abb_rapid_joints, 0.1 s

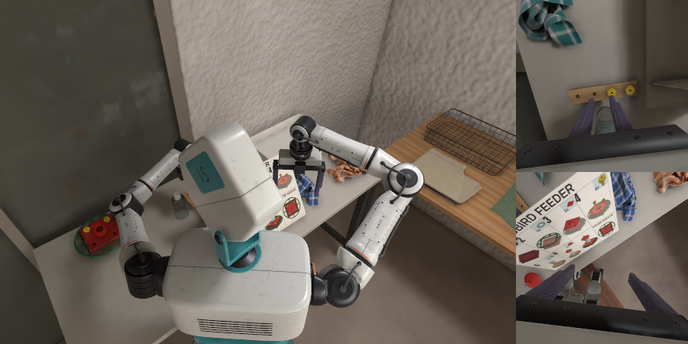R joints 127 36 -101 99 -59 97 -118, 413 -152 299, 0 0 -100, 0 -100 0, 128. L joints 74 34 -65 69 -108 100 -16, 574 262 78, 0 0 -100, -73 -68 0, 35. Torso joints 371. Base. Camera -359 -70 1120, 72 4 -69, 6 -100 0
T_ROB_R: MoveAbsJ [127.4,35.8,-100.9,99.3,-58.5,96.7,-117.6], vmax, fine, tool0;
T_ROB_R: g_MoveTo 128.0;
T_ROB_L: MoveAbsJ [74.5,33.9,-65.5,69.3,-107.9,99.7,-16.2], vmax, fine, tool0;
T_ROB_L: g_MoveTo 34.5;
Set_torso [370.8];
Set_base [0.0,0.0,0.0];

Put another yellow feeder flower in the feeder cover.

T_ROB_L: MoveAbsJ [72.3,33.8,-65.9,73.4,-108.0,98.8,-12.1], vmax, fine, tool0;
Set_base [0.1,0.0,0.0];
